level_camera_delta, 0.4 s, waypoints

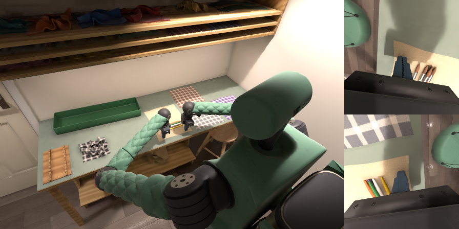R 148 1030 964, 0 100 -1, 44 0 -90, 0. L -18 1031 887, 0 100 0, -44 0 90, 1. Base. Camera 1045, 3 68 74, 100 -4 0

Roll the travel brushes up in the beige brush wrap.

R499494502500500500500 L499491502500500500499 B500500500
